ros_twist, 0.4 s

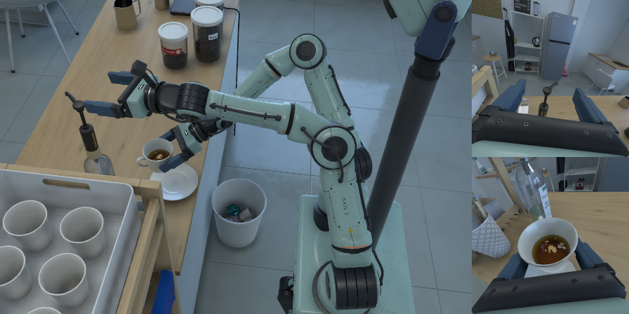R 511 -203 115, 78 41 -47, 46 -89 0, 83. L 578 -79 469, 96 -21 -20, -21 -98 0, 94. Camera 210 660 1166, 6 -65 -76, -99 -12 3

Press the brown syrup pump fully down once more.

right_twist: {linear: {x: -0.065, y: 0.013, z: -0.068}, angular: {x: 0.00, y: 0.00, z: 0.00}}
right_gripper: {position: 0.074}
left_twist: {linear: {x: 0.000, y: 0.000, z: 0.000}, angular: {x: 0.00, y: 0.00, z: 0.00}}
left_gripper: {position: 0.094}
